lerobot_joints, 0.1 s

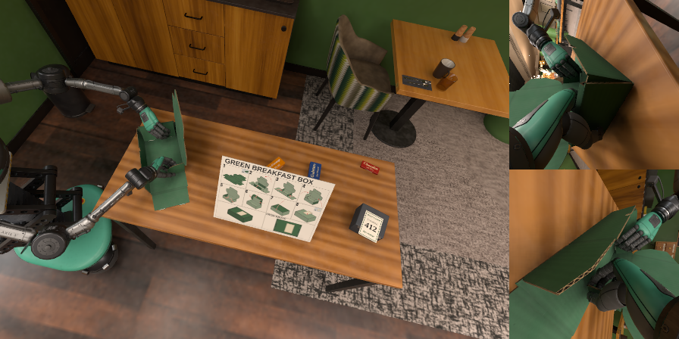R joints 63 29 -43 76 68 -57 -86, 698 -125 22, 66 -6 -75, -6 99 -13, 3, tips 14 38 124, 22 57 126, 4 55 124, -13 54 122, -28 53 109. L joints 77 35 -65 71 91 -47 -87, 701 108 30, 62 -3 -79, 9 100 3, 34, tips 15 -28 123, 20 -79 125, 4 -74 126, -12 -70 122, -27 -71 109. Torso joints 169. Base. Camera 792 -728 1065, 23 43 -87, 94 -32 9
{"right_j1.pos": 62.8, "right_j2.pos": 29.3, "right_j3.pos": -43.1, "right_j4.pos": 76.0, "right_j5.pos": 67.7, "right_j6.pos": -57.3, "right_j7.pos": -85.5, "right_grip.pos": 3, "right_thumb_x.pos": 13.7, "right_thumb_y.pos": 37.9, "right_thumb_z.pos": 124.1, "right_index_x.pos": 22.5, "right_index_y.pos": 56.6, "right_index_z.pos": 125.7, "right_middle_x.pos": 3.6, "right_middle_y.pos": 55.1, "right_middle_z.pos": 124.2, "right_ring_x.pos": -13.3, "right_ring_y.pos": 53.6, "right_ring_z.pos": 122.4, "right_little_x.pos": -27.9, "right_little_y.pos": 53.1, "right_little_z.pos": 109.2, "left_j1.pos": 77.1, "left_j2.pos": 34.5, "left_j3.pos": -65.4, "left_j4.pos": 71.0, "left_j5.pos": 91.4, "left_j6.pos": -47.0, "left_j7.pos": -86.7, "left_grip.pos": 35, "left_thumb_x.pos": 15.2, "left_thumb_y.pos": -27.7, "left_thumb_z.pos": 123.0, "left_index_x.pos": 20.4, "left_index_y.pos": -79.3, "left_index_z.pos": 125.3, "left_middle_x.pos": 3.7, "left_middle_y.pos": -73.6, "left_middle_z.pos": 125.6, "left_ring_x.pos": -12.0, "left_ring_y.pos": -69.5, "left_ring_z.pos": 122.0, "left_little_x.pos": -27.4, "left_little_y.pos": -71.4, "left_little_z.pos": 109.2, "t1.pos": 168.8, "forward.pos": 0.0, "left.pos": 0.0, "turn_left.pos": 0.0}

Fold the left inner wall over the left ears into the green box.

{"right_j1.pos": 62.8, "right_j2.pos": 29.2, "right_j3.pos": -43.3, "right_j4.pos": 75.4, "right_j5.pos": 67.5, "right_j6.pos": -57.4, "right_j7.pos": -85.7, "right_grip.pos": 18, "right_thumb_x.pos": 14.7, "right_thumb_y.pos": 29.9, "right_thumb_z.pos": 124.1, "right_index_x.pos": 22.5, "right_index_y.pos": 65.6, "right_index_z.pos": 125.7, "right_middle_x.pos": 3.6, "right_middle_y.pos": 63.1, "right_middle_z.pos": 125.2, "right_ring_x.pos": -13.3, "right_ring_y.pos": 64.6, "right_ring_z.pos": 122.3, "right_little_x.pos": -27.9, "right_little_y.pos": 64.1, "right_little_z.pos": 109.2, "left_j1.pos": 77.2, "left_j2.pos": 34.5, "left_j3.pos": -65.5, "left_j4.pos": 70.5, "left_j5.pos": 91.4, "left_j6.pos": -47.1, "left_j7.pos": -86.8, "left_grip.pos": 19, "left_thumb_x.pos": 17.2, "left_thumb_y.pos": -47.6, "left_thumb_z.pos": 117.0, "left_index_x.pos": 20.4, "left_index_y.pos": -61.3, "left_index_z.pos": 122.3, "left_middle_x.pos": 4.7, "left_middle_y.pos": -61.6, "left_middle_z.pos": 122.6, "left_ring_x.pos": -13.0, "left_ring_y.pos": -67.5, "left_ring_z.pos": 122.0, "left_little_x.pos": -27.4, "left_little_y.pos": -69.4, "left_little_z.pos": 109.2, "t1.pos": 168.4, "forward.pos": 0.0, "left.pos": 0.1, "turn_left.pos": 0.0}
